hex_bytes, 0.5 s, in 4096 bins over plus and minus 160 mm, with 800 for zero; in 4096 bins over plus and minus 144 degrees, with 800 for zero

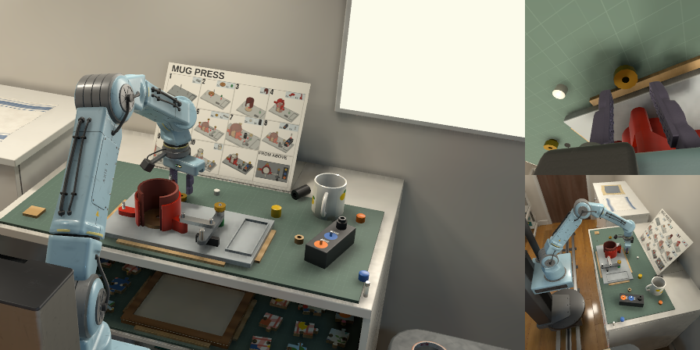R -178 849 1559, -1 100 0, 86 1 -52, 37. Base. Camera 1762, 2 46 89, 100 -5 0

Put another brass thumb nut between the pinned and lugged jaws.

82080088C8008008047B2800800800
